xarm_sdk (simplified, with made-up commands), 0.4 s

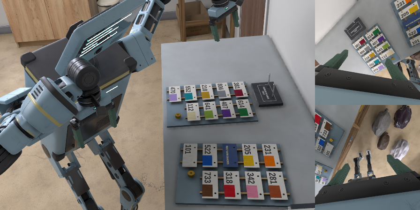R 398 -167 363, 0 0 -100, 0 -100 0, 110. L 312 563 378, 13 15 -98, -6 -99 -16, 110. Base. Camera 1186 -592 1088, -61 52 -59, 69 71 -9
right.set_servo_cartesian([398.1, -167.3, 362.6, -179.9, 0.0, 0.0])
right.set_gripper_position(850)
left.set_servo_cartesian([312.4, 563.0, 377.9, -171.0, -7.0, -4.8])
left.set_gripper_position(850)
base.move(0.0, 0.0, 0.0)

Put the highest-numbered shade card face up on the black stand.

right.set_servo_cartesian([398.0, -167.2, 363.1, -180.0, 0.0, 0.0])
left.set_servo_cartesian([273.0, 615.7, 314.9, -172.8, -4.1, -12.7])
